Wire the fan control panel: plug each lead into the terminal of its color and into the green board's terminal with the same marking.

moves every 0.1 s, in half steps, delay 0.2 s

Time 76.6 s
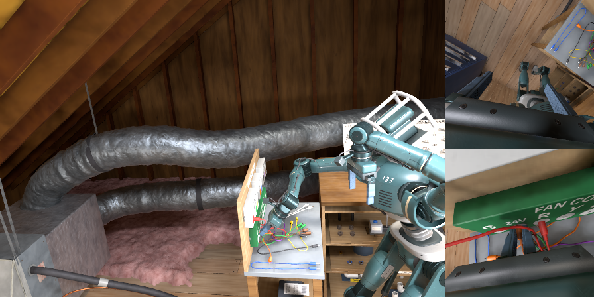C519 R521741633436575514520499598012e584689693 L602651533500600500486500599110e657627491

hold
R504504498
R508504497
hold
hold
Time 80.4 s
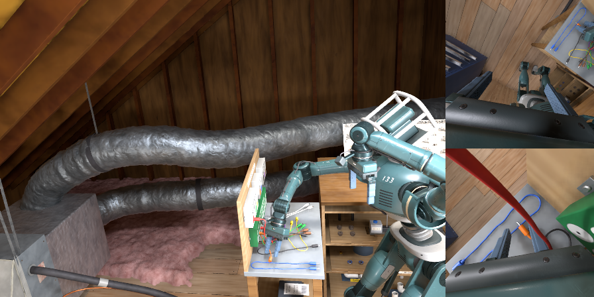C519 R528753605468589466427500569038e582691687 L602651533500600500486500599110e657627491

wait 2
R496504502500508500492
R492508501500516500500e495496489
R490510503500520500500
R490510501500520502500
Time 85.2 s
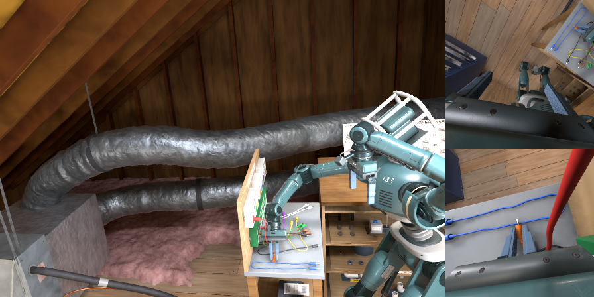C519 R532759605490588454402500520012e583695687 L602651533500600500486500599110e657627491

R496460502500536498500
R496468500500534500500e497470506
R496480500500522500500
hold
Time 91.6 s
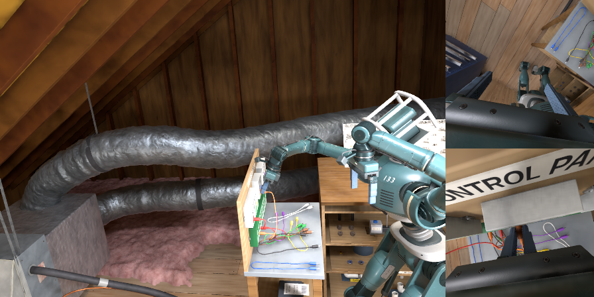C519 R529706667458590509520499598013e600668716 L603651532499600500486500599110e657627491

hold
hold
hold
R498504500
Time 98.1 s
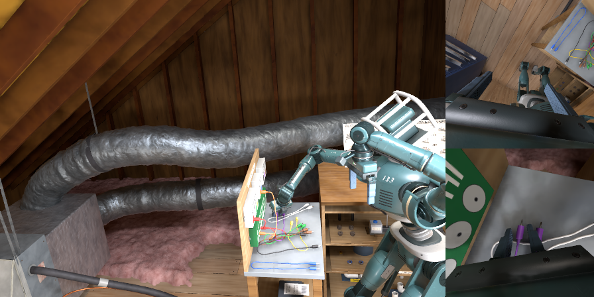C519 R548759705480582554594501535030e609685723 L602651533500600500486500599110e657626491

R496504500500500500500
hold
hold
hold
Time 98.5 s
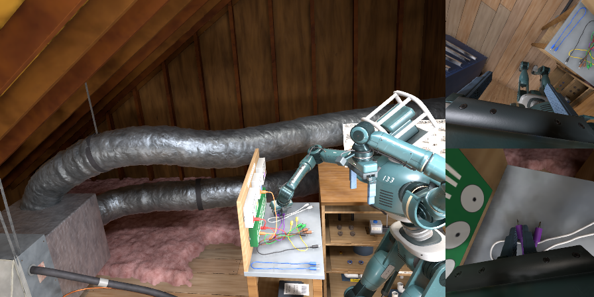C519 R549759705480582554594500534012e609685723 L602651532500600500486500599110e657627491

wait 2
R498494500500496500500
R500480500500492500500
R498464502500482502500
R494458501500470502500
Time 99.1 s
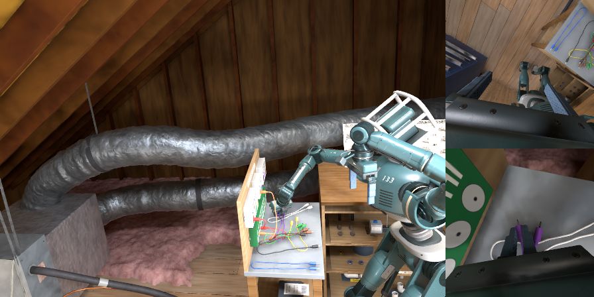C519 R548759705480582554593500535012e609685723 L602651533500600500486500599110e657627491

R492460501500464500500
R492466501500464500500
R494480501500478500500
R498492502500492500500
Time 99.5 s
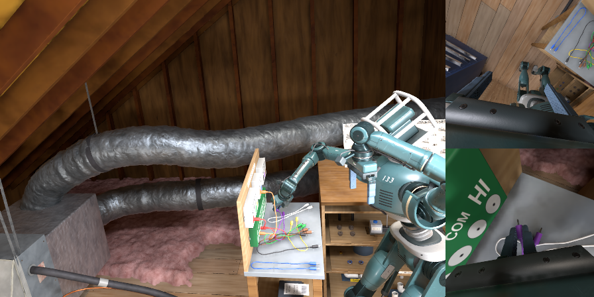C519 R547751705469582548585501553012e615682728 L602651533500600500486500599110e657626491

hold
hold
hold
R508498485500494500500
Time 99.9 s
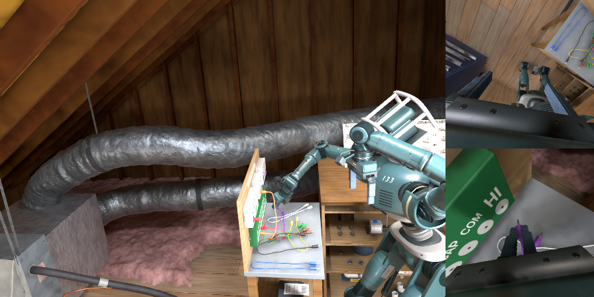C519 R547748706465582545579500562012e618681730 L602651533500600500486500599110e657626491

R517494468500484500500
R522488442500474500500
R520486420500468500500e488494495
R510484407500466500500
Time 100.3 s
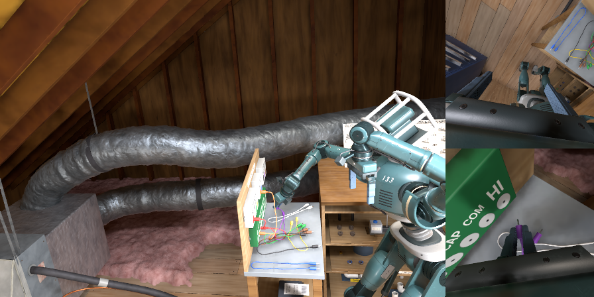C519 R548748702462582543575501566012e619681730 L602651533500600500486500599110e657626491

R498484405500466500500
R486486406500464498500
R473486411500464500500
R460486425500464500500
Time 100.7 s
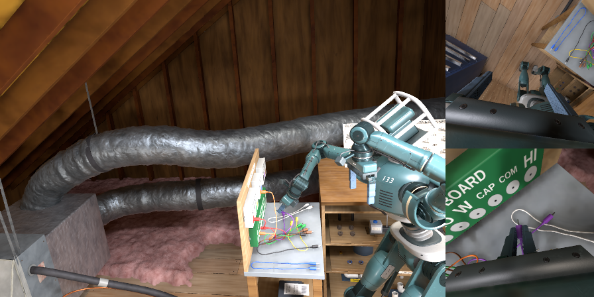C519 R551744683453582532557501582012e614681727 L602651533500600500486500599110e657627491

R450488442500466500500e466490474
R447492464500470502500
R453496485500476502500
R468500497500486500500
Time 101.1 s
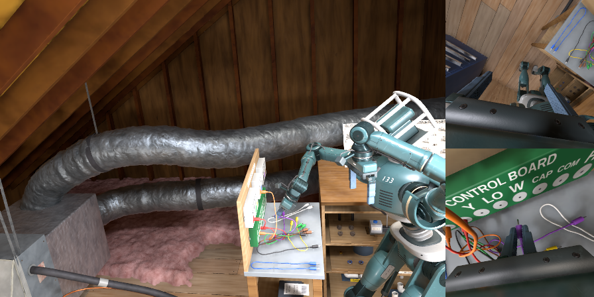C519 R542741667446582519533500594012e605680721 L602651533500600500486500599110e657627491

R482500500500492500500
R492500501
R496500504
hold
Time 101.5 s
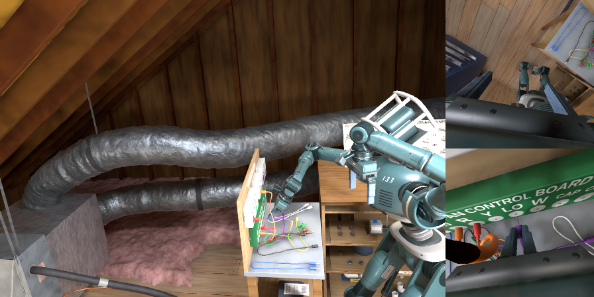C519 R535741665444582512520500598012e604680720 L602651533500600500486500599110e657627491

hold
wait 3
R498502500
R494502499
R490500499
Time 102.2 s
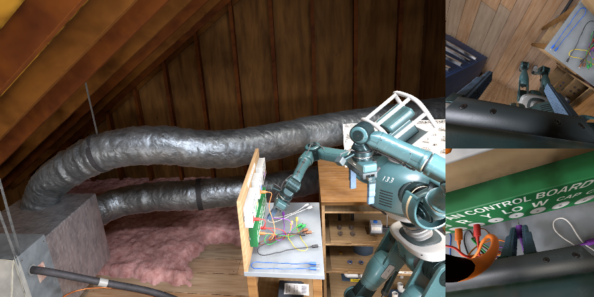C519 R534741665444582512520500598012e604680720 L602651533500600500486500599110e657627491

R490500501
R490500501
R488500503
R488500503
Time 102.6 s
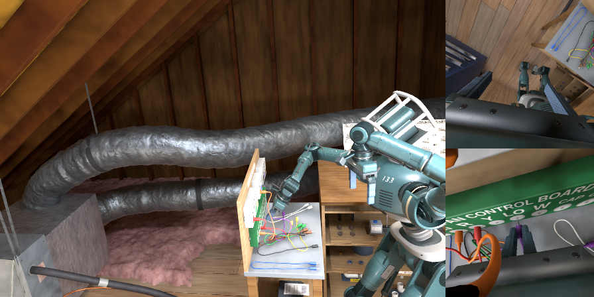C519 R533741665444582512520500598012e603680720 L602651533500600500486500599110e657627491

R488498503
R486498503
R481498504
R481500504
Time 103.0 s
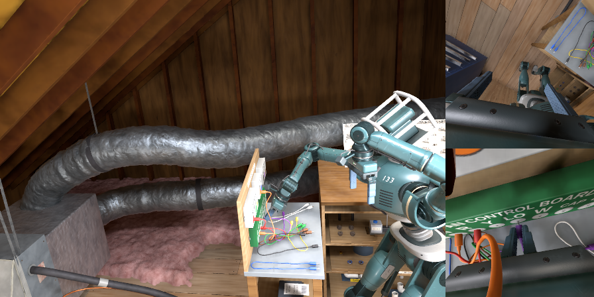C519 R531741666444582512520499598012e603680719 L602651533499600500486500599110e657627491

R479498504
R475498505
R471500505
R469500507500498504500
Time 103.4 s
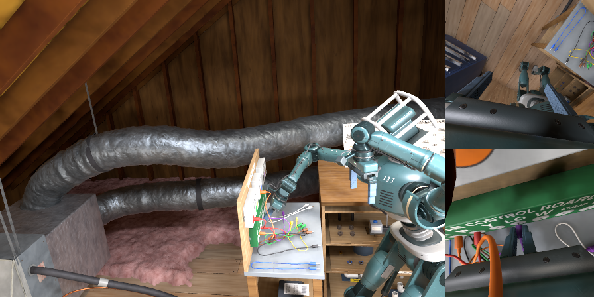C519 R530741666445583512520499598012e602680718 L602651533499600500486500599110e657627491

R471498505
R467498507500500504500
R461498508
R496502502500500502500
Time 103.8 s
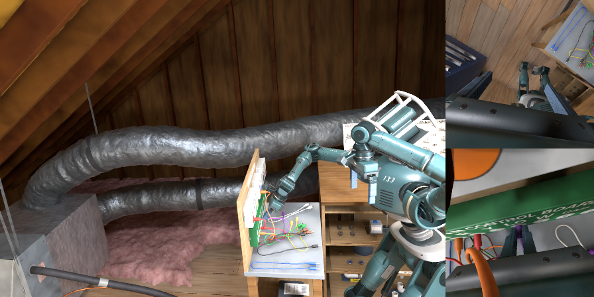C519 R529742666446583511519499598012e602680718 L603651533499600500486500599110e657627491

hold
hold
R494500499
hold
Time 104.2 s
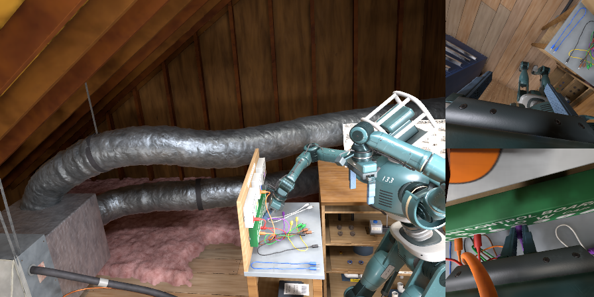C519 R529742666446583511520500598012e602680718 L602651533500600500486500599110e657627491

hold
R498498500499500506500
R500498498
hold
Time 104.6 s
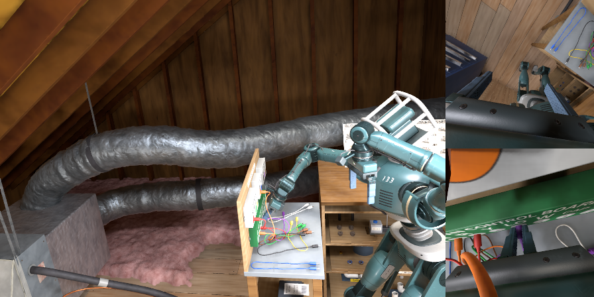C519 R529742666446583511520500598012e602680718 L602651533500600500486500599110e657627491

hold
R502498498500500502513
hold
hold
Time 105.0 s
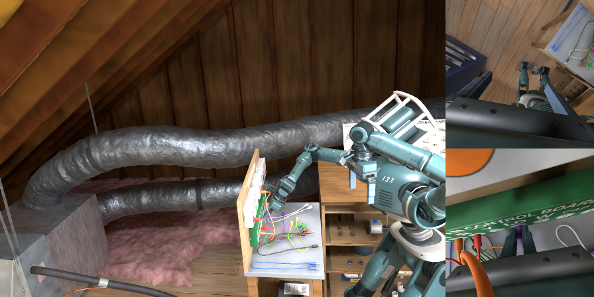C519 R529742666444582511520500598014e602680719 L602651533500600500486500599110e657627491

R500500502
R504498500500498500500
R510496499500496500500
R516492498500490500500
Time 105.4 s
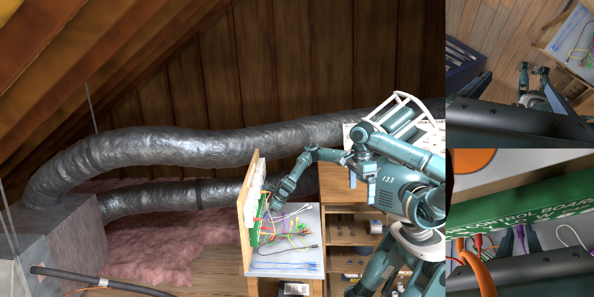C519 R529741666444582511520500598025e602680719 L602651533500600500486500599110e657627491

R519486496502482498500
R519480496500474498500
R519478496500466500500
R514482497500472500500
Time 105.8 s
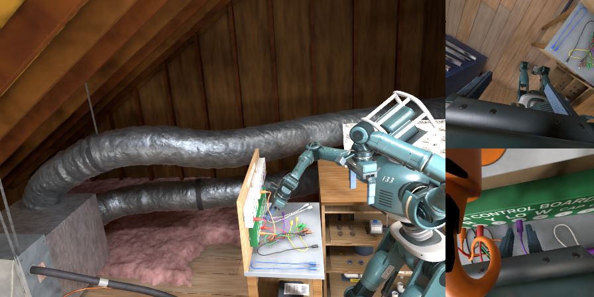C519 R533739665443582506509500600025e605680721 L602651533500600500486500599110e657627491

R506492499500486500500
hold
hold
hold
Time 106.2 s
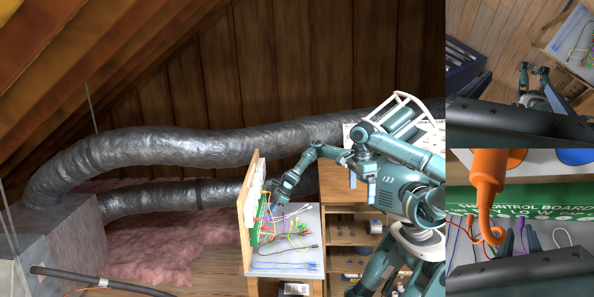C519 R535736665443582496493500600025e611679725 L602651533500600500486500599110e657627491

hold
R508492499500484498500
R517482496500468498500
R521478496500462500500
R519480496500460500500
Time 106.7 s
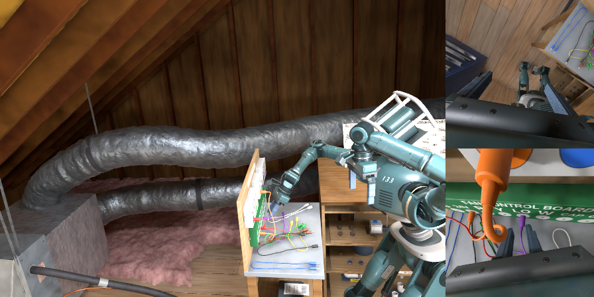C519 R536735664444583492485500599025e612678726 L602651532500600500486500599110e657627491

R521482496500460498500
R523484494500462498500
R525484495502462500500
R525484495502460500500
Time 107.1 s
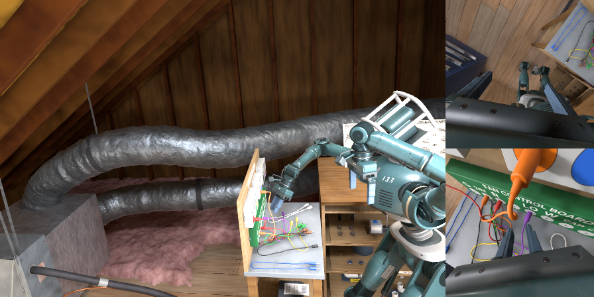C519 R541731663450583476457500590025e619678730 L602651533500600500486500599110e657627491

R527486493500460498500
R527488493500462498500
R527490495502462500500
R529492493502460500500
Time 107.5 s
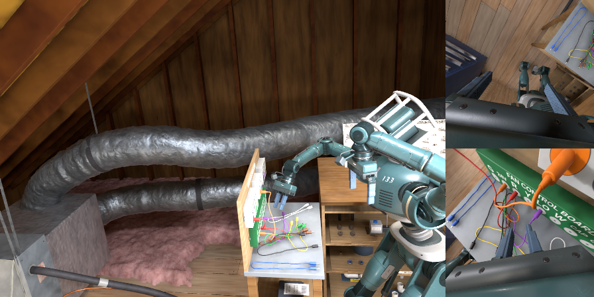C519 R547728662460584463433500574025e623677732 L602651533500600500486500599110e657627491

R529492493502460500500
R529492493502462500500
R531496493502462500500e502492500 Le500500500
R531498491502460498500
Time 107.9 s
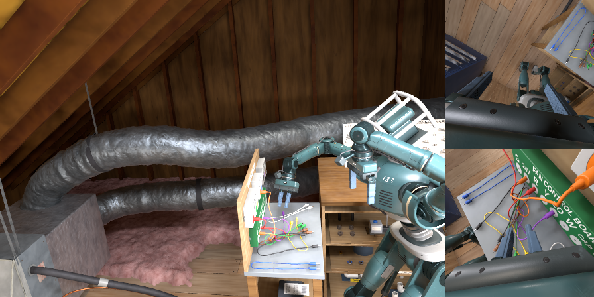C519 R553726660472584454414499551025e625677733 L602651533500600500486500599110e657627491

R529496491502462498500
R531500491500462500500
R531502491500462500500
R529504493502460500500
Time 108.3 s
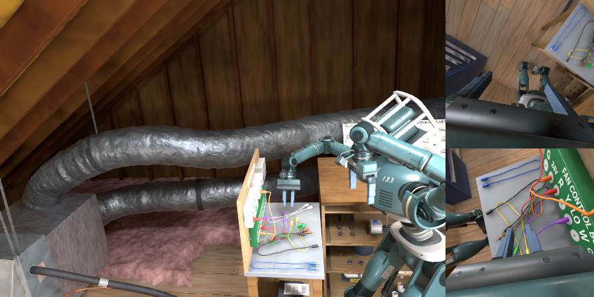C519 R560725659487585449403500524025e625676733 L602651533500600500486500599110e657627491

R529506491502460500500
R529508491502462500500
R529510491502462500500
R529514491502462500500
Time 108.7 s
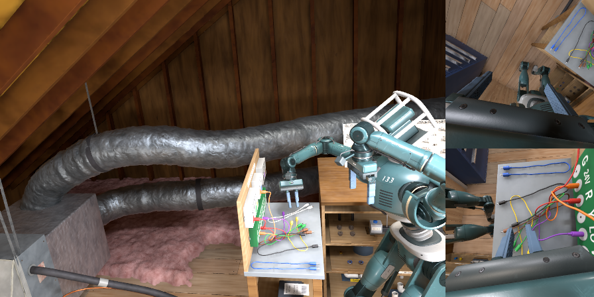C519 R566726657503585448400500495025e623677732 L602651533500600500486500599110e657627491

R527516491502462500500
R525518493502462500500
R523520492502462500500
R521522494502462500500e475500489
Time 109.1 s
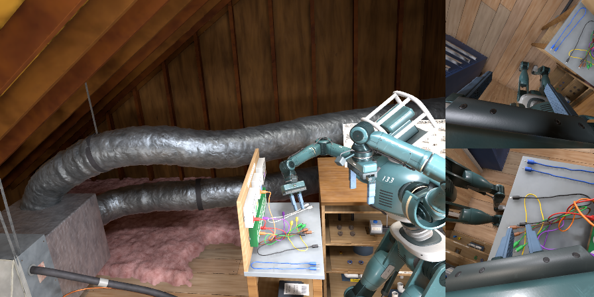C519 R572729655517586452406500466025e620677731 L602651533500600500486500599110e657627491

R519524494500462502500e473500487
R519526494500460502500e473502485
R515528494502462500500e470504481
R513528495502462500500
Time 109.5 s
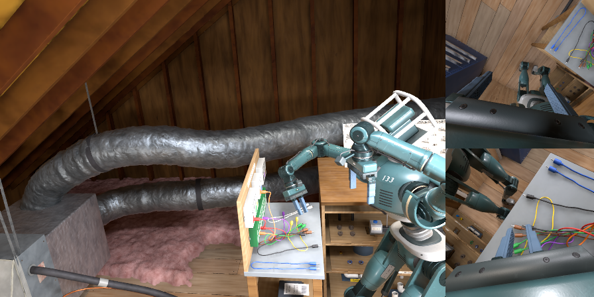C519 R577734654530586459420499440025e615678728 L602651533500600500486500599110e657626491

R511530495502462502500
R510532497502462502500
R508530497502462502500
R508530497502462502500
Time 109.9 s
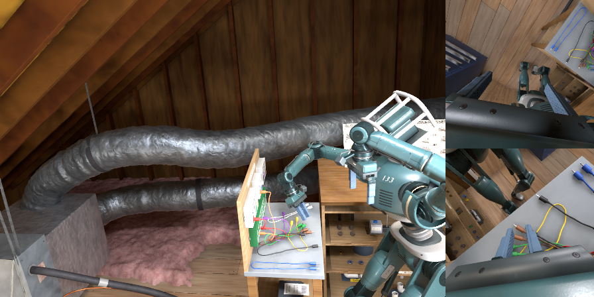C519 R580740653539587471441500419025e608679723 L602651533500600500486500599110e657626491

R506532497500462502500
R504532498500462500500
R502528500500462500500e473506473
R502524500502462502500e474498475
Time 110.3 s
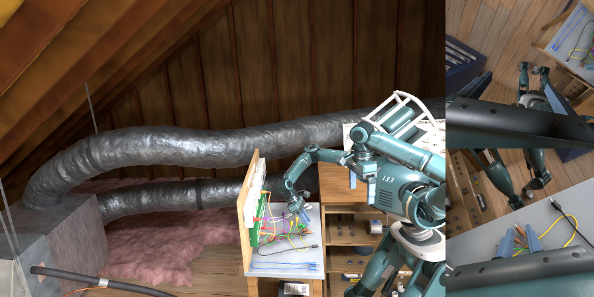C519 R581747652545588483466499406025e602682719 L602651533500600500486500599110e657626491

R500516498502470502500e482498482
R500508498500482502500
R500504500500490500500
R500504502500494500500
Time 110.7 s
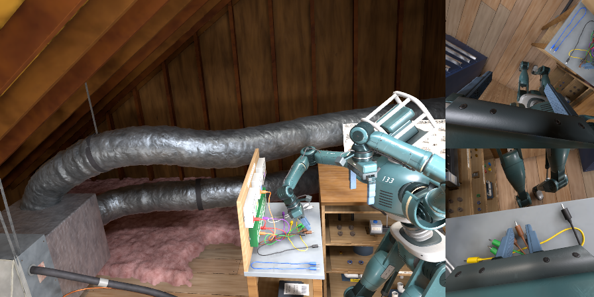C519 R581751652548588495490500400025e597682713 L602651532500600500486500599110e657627491

hold
R500500500
hold
hold
hold
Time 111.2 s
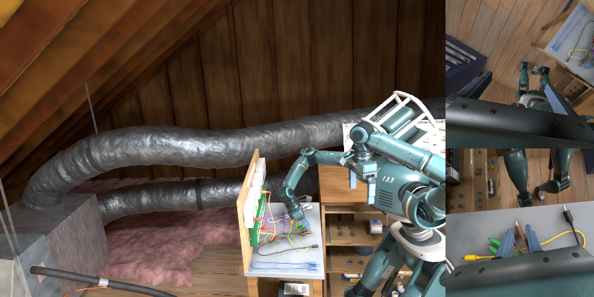C519 R581752652548588497494500400025e596683712 L602651533500600500486500599110e657627491

R500502500500498500500
R502506500500494500500
R504510498500492500500
R504512498500490502500
R504512498500490502500
R504510498500492500500
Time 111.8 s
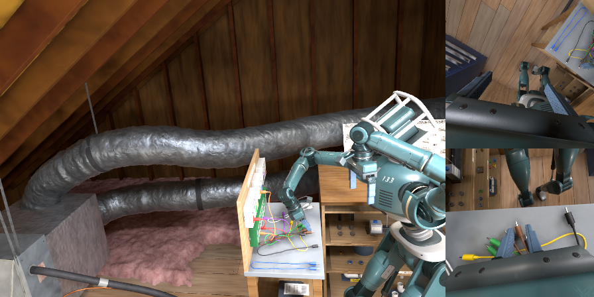C519 R582753652547588499499500400025e596683712 L602651533500600500486500599110e657627491

R502510498500490500500
R500512500500490500500
R500512500500492500500
R500510500
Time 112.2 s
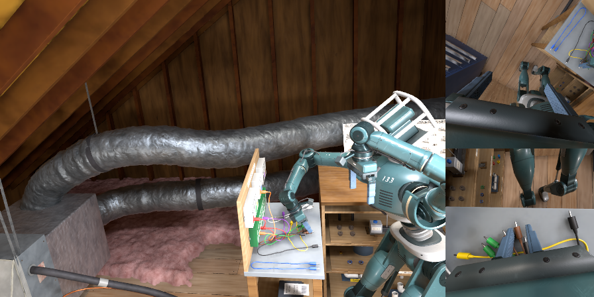C519 R582756652547588503506500400025e595684710 L602651533500600500486500599110e657627491

R500510500
R500512500
R500512500
R500508500
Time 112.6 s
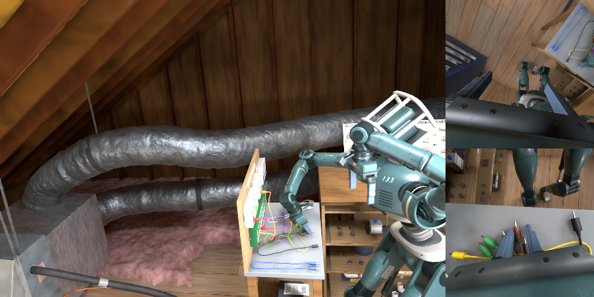C519 R582758652547588504509500400025e594685709 L602651533500600500486500599110e657627491

R500506500
R500506500
hold
R500500500
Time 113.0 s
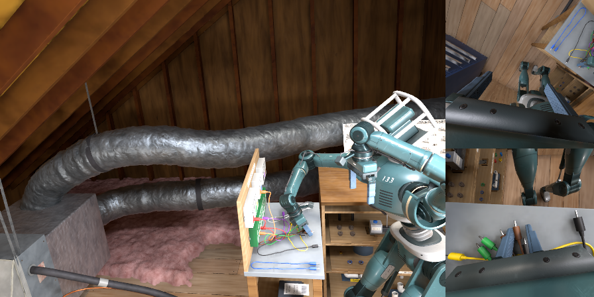C519 R582760652547588504509500400025e594686709 L602651533500600500486500599110e657627491

hold
hold
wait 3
R502500504500500502475
R501500508
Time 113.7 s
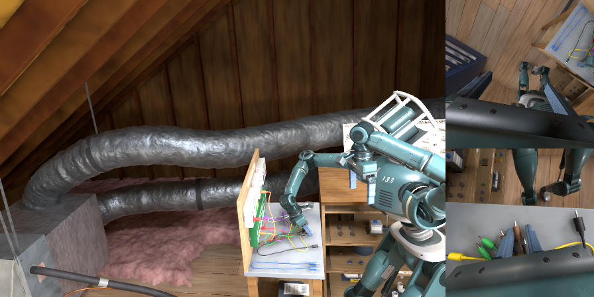C519 R582760652547588504509500400025e594686709 L602651533500600500486500599110e657627491

hold
R500500504
hold
hold
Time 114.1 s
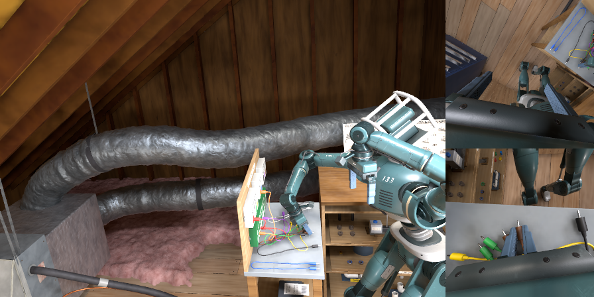C519 R583760653546589504509500400012e595686710 L602651533500600500486500599110e657627491

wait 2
R500488500500502500500
R500476500500506500500
R496466500500518498500
R494460499500532498500
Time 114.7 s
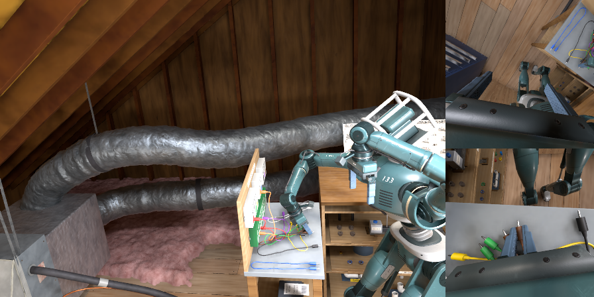C519 R583759653546589504508500400012e595686711 L602651533500600500486500599110e657627491

R492460501500538500500
R492464503500536500500
R497476506500530498500
R501486506500524498500
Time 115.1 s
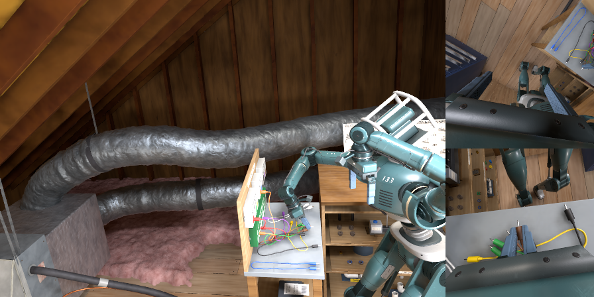C519 R581751653546589494488500401012e598683715 L602651533500600500486500599110e657627491

R505488513500528500500
R506484519500534500500
R504482523500538500500
R502482520500536498500e539488530
